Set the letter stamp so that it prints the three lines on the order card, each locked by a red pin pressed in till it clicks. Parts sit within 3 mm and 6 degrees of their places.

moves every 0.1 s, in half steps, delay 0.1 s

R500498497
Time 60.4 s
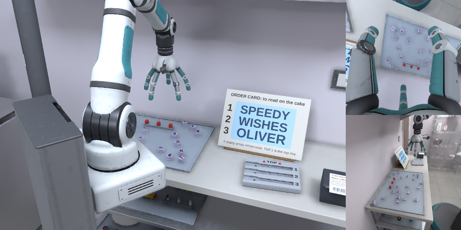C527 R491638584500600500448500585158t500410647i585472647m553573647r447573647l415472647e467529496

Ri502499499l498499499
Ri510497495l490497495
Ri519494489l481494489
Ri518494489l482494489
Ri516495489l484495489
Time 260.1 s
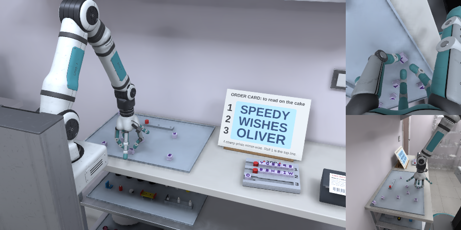C527 R449703586500600500406500535031t500476646i611464630m514519646r486519646l390465632e426554537

R503510497
R503522497499502502500
R503528497t500501500i501500499m499499500r501499500l497499497
R503522497r501498499
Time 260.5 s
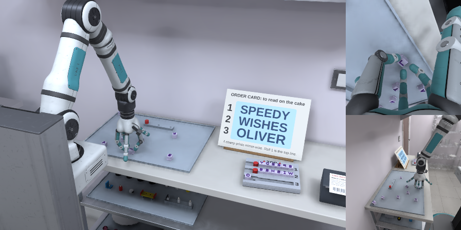C527 R449706585500600499407500536031t500476646i611464630m514519646r486519646l390465632e427555539

R501514496t500505498i499500501m497496498r503496498l499499499
Rt500502500i502499498m499498500r501498500l497499497
Rt500503501m498497501r502498501
Rt500502501r501498501
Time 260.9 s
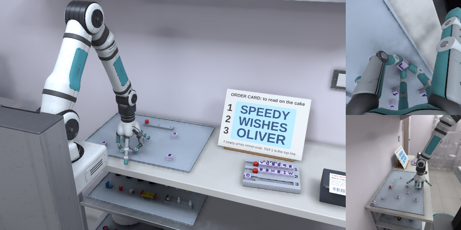C527 R450709585500600500407500536025t500479646i611464631m512516646r488517646l390464632e428557541

Rt500504500m498496500r502497500l497499497
Rt500502500m499499500r500499500
Rt500505497i500501500m497496497r503496497l498499498
Rt500510494i497501503m494492495r506492495l501500501
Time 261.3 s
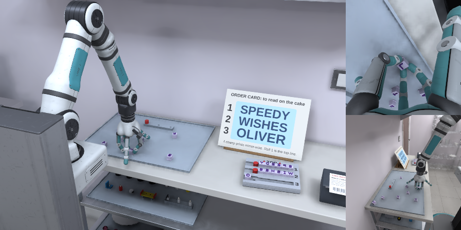C527 R450709585500600500407500536021t500481647i612463630m511515647r489515647l390465632e428557541

R501498498t500513492i494502505m493490493r507490493l504501504
R501490498i493502505r506491494l506502505
R504476495t500512494i494502505r506490494l506502505
R519456489501508498500i494502504l505502504
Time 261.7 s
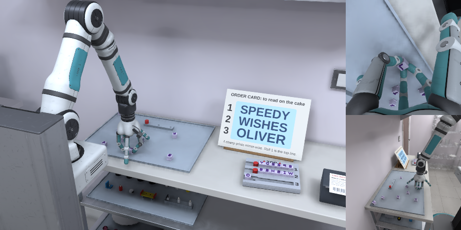C527 R450708585500600499407500536018t500483645i604466636m509514646r490515646l395466636e428557541

R539442480501516498500i494502504m495490494
R572454465500524500500l503501502
R600476452499534502500i494502503
R618490443499538502500
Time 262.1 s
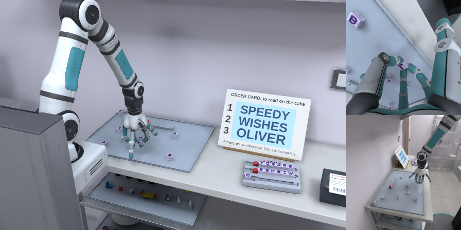C527 R461698580500600500413500549018t500483646i598468641m509514646r490515646l400468640e428552532

R625496441500540500500i494502503r505490494l501500501
R626500440500540500500i494502503l502501501
R626500440500540497500
R626500440500540497500
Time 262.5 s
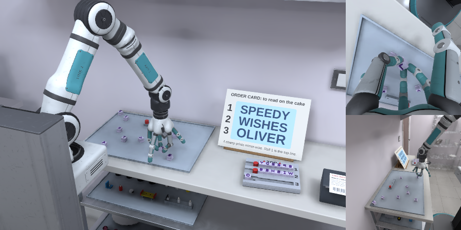C527 R488698568499600501431499572018t500483646i591470644m509514646r490515646l402468641e440554527

R626500440498540499500l503501501
R626500440498540499500
R626500440498540499500r505489494l504501502
R623500440498540499500l505501502
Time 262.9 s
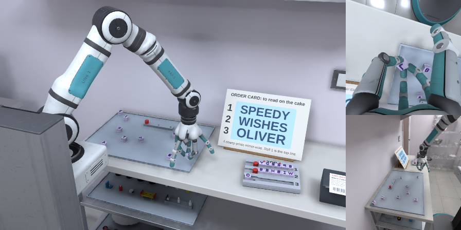C527 R515698555499600501455499589018t500483646i589471645m509514646r490515646l406470643e453559523

R622498442498540499500
R616498445500540497500
R610498447500540497500
R593498455500540497500
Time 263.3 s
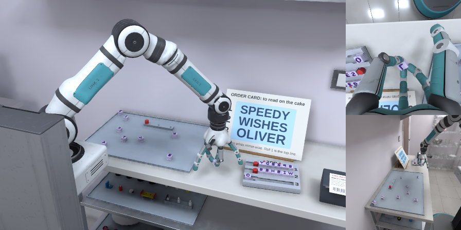C527 R541698543499600500484499599018t500483646i589471645m509514646r490515646l410471644e466568518

R577500462498540499500m496490495l501500501
R560504471498538499500
R542510480500536497500
R524520486500528497500
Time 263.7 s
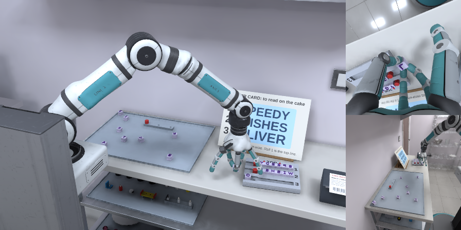C527 R557699536499600500513500599018t500483646i589471645m509514646r490515646l411471645e475578515

R512526492501520498500
R504520498500510500500
R500510500
R497502500500500497500
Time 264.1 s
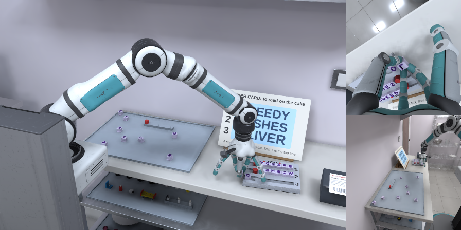C527 R560704534499600500526500597018t500483646i589471645m509514646r490514646l411471645e479582514

R496500499
hold
R498498499500500500500
hold
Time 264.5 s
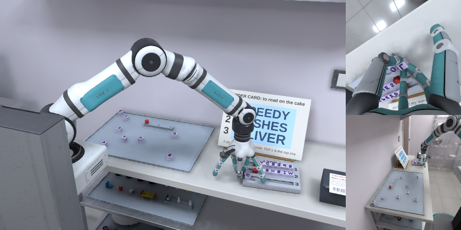C527 R560704534500600500526500597018t500483646i589471645m509514646r490514646l411471645e479583514

hold
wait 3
R494498501
R494496501t500512493m497490495r504489494
hold
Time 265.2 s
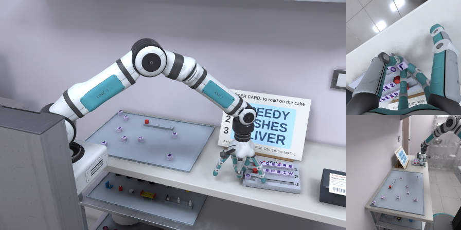C527 R560704534500600500526500597018t500483646i589471645m509514646r490514646l411471645e479582514

hold
R498498499
R500498500
R508498499498502496500
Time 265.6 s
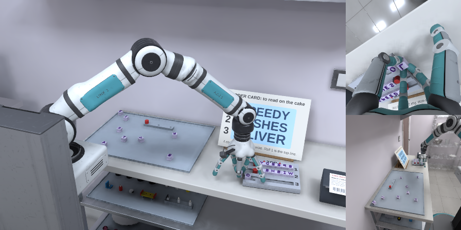C527 R560704535500600500526500597018t500483646i589471645m509514646r490514646l411471645e479582514

R520498498499504492500
R525498495
R528498491500500497500
R528498491
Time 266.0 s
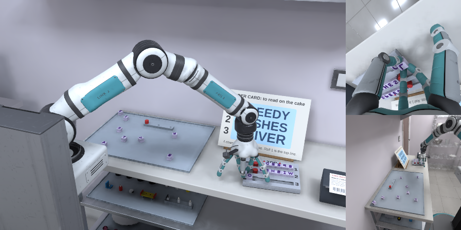C527 R565704534504600499527500596018t500483646i589471645m509514646r490514646l411471645e480584514

R522498492500500500500t500509495m498492496r503491496
R509502495500500503500t500503499m499497499r501497499
R497502497501500506500t500499500m500501500r500501500
R494502498502500504500r499501500
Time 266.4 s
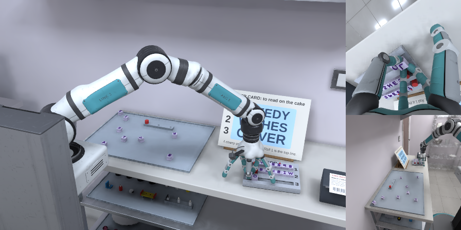C527 R569705533502600499527500596019t500482646i589471645m510514646r490514646l411471645e482588514

R495500496502500504500t500500499m501501500r499501500
Rt500500499r499501500
Rt500497500m502502500r498502500
Rm502502500r498502500
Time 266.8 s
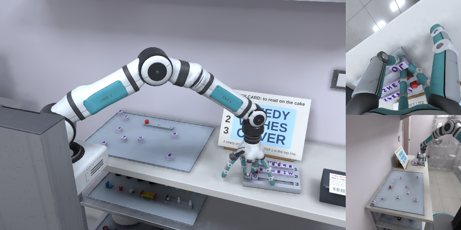C527 R568705533500600500527500596022t500481646i589471645m510516646r489516646l411471645e483589514

Ri503499499m502503500r498502500l497499499
Rt500498500i512496493m502502500l487496493
R498498499i513496492m502502500r499501500l484495490
Ri515495490l485495489
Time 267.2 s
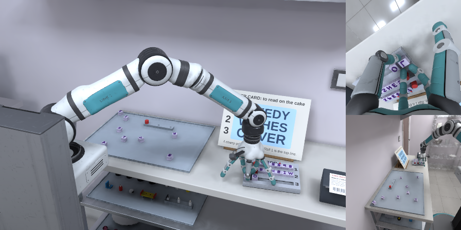C527 R568705533500600500527500596029t500477646i596469642m513518646r487518646l403468642e483589514

Ri511496492r499501500l488496491
Rt500499501i509497493l492498493
Ri506498495r499501501l495499496
hold
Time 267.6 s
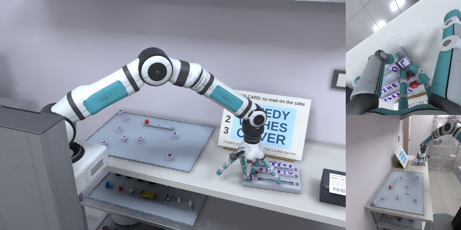C527 R568705533500600500527500596031t500476646i610464632m514519646r486519646l390464631e483590514

Rl499499499
R497490500
R494482501
R484470513l499500499
R470464527
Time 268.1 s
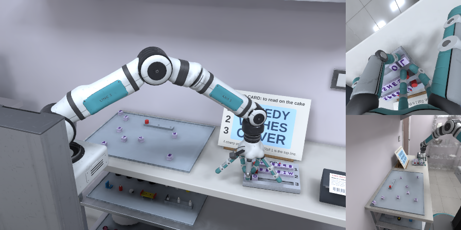C527 R568704533500600500527500596032t500476647i612463630m514519646r486520647l388463630e483588514

R447474550500502500500
R425488570
R412496586500502500500
R407496592500502500500
